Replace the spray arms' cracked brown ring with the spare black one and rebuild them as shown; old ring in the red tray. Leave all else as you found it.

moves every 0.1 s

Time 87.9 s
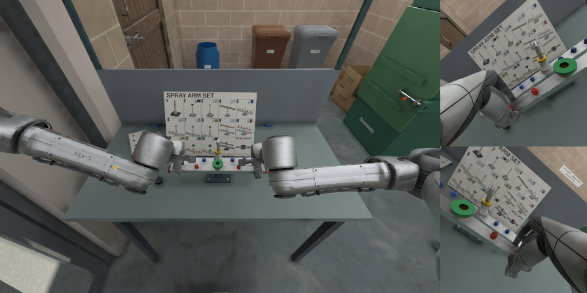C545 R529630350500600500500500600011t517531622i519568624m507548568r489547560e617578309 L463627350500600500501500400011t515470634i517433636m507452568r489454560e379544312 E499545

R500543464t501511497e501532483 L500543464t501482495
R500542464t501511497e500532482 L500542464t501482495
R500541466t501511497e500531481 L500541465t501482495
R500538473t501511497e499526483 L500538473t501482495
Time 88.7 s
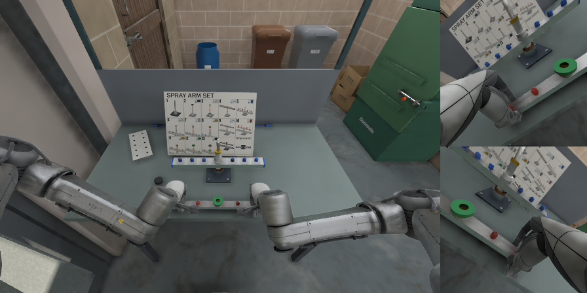C545 R529659333500600500500500600011t517531622i519568624m507548568r489547560e617599296 L463656333500600500501500400011t515470634i517433636m507452568r489454560e381571310 E499545

R500510499 L500509499t500482495
R500505499 L500505499t500482495
Lt500482495
Lt500482495
Lt500482495
Rt501508498i501491497 Lt500487497i502513496
Rt500503499i500497499 Lt500495499i501504499
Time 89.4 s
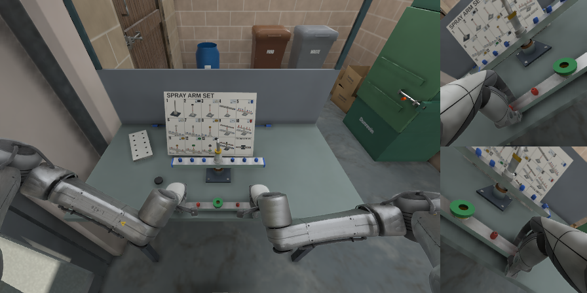C545 R529661333500600500499500600011t517531622i518568623m507548568r489547560e617600296 L463658333500600500501500400011t515470634i517433636m507452568r489454560e381574310 E499545

Rt500499500i500501500 Lt500501500i500499500
hold
Rt500499500i500501500
R500500499 Lt500501500i500499500
Rt500497500i500503500 Lt500503500i500497500
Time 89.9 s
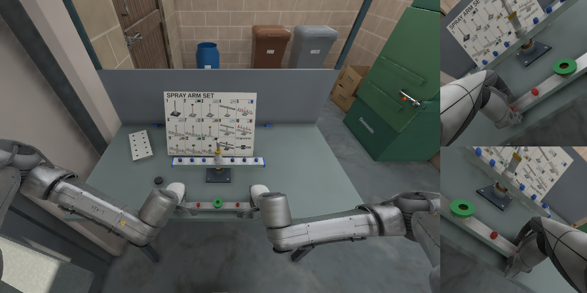C545 R529661333500600500499500600014t516529622i518570624m507548568r489547560e617600296 L463658333500600500501500400015t515472634i517430636m507452568r489454560e381573310 E499545

Rt499493500i499508500m500499504r500499503 Lt499507500i500491500m500501503r500501503
Rt498491500i498511500m500499507r500497506 Lt499508500i500490500m500500505r500501506
Rm500499508r500497507 Lt499507500i500491500m500500506r500501506
Rm500500507r500498507 Lt500503500m500500507r500501506
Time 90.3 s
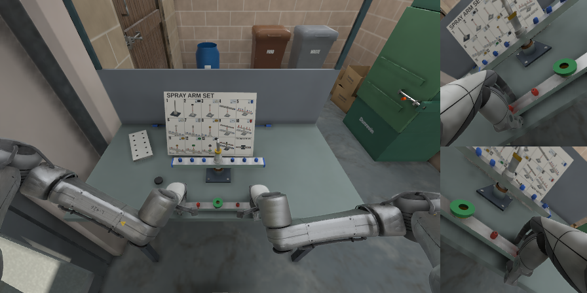C545 R529662333500600500499500600028t515520622i516581624m507547576r489544567e617600296 L463658333500600500501500400029t513481634i516419636m507452574r489455566e381573310 E499545

Lm499500506r500501505
Rr500500503 Lt500499500m499501505r500501504
Rm500500503
R500498499 L500498499
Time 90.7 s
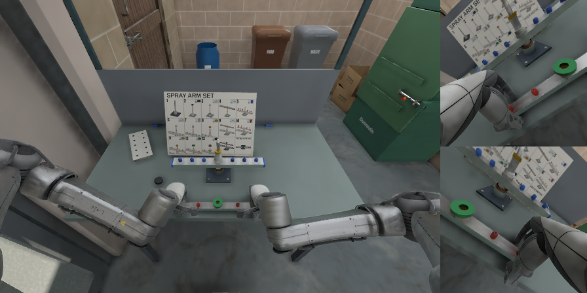C545 R529661333500600500499500600029t515520622i516582624m507546579r489543571e617600296 L463658333500600500501500400028t514480634i517418636m506453580r489456571e381573310 E499545

R500492499m500501503 L500492499e499493502
R500483500t500498501i500502501 L500483500t500501500i500499500e499487503
R500470503t499496504i500505504 L500471502t499505500i499496500e498479504
R500460506m500500499 L500462506e495471504
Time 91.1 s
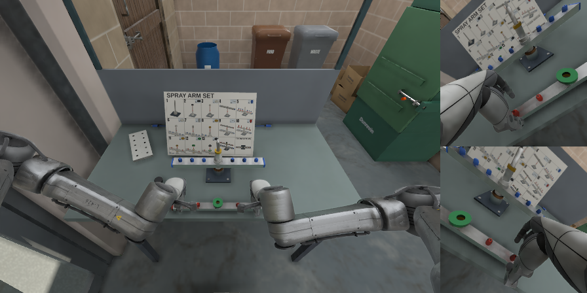C545 R529652334500600500499500600034t514517625i516586627m507548581r489543571e618597298 L463649334500600500501500400032t513483634i516415636m506453580r489456571e381568311 E499545

R500455514 L500457515i500497500e497464505
R500454524t500499501 L500457526e498460505
R500461535 L500465537e501464505
R500473544 L500475545e504473505
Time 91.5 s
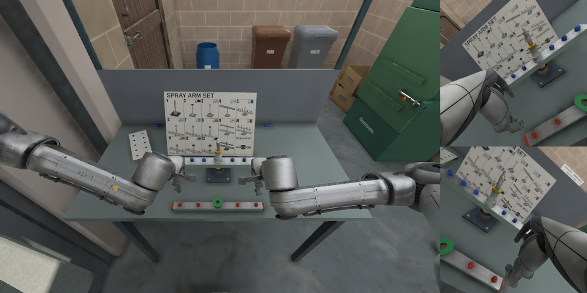C545 R529635346500600500499501600036t514515626i516587628m507547580r489543571e618585305 L463634346500600500501500400035t513485634i516414636m506453580r489456571e379553313 E499545

R500487550 L500487550e507483507
R500498552501500500500 L500496551e511490508
R500504549 L500500547e511497509
R500504543 L500499541e511498509
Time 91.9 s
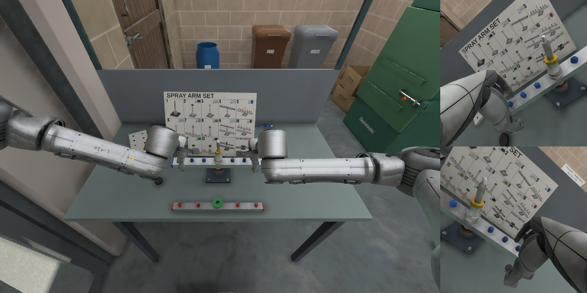C545 R529635367500600499499501600036t513515626i516587628m507547580r489543571e614579311 L463632367500600499501499400035t513485634i516414636m506453580r489456571e383547315 E499545

R500504530 L500500529e509501507
R500502519 L500499519e506501506
R500501508 L500500508e504503503
R501500502 L500499502e502502502
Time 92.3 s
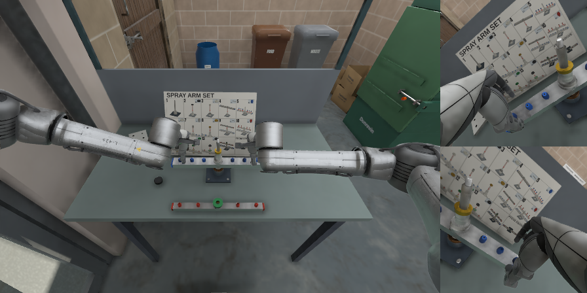C545 R529635375500600500499500600036t513515626i516587628m507547580r489543571e611578313 L463632374500600500500500400035t513485634i516414636m506453580r489456571e386547317 E499545

R500500499 Le501502501
hold
hold
R500499499
R500503499 L500503498
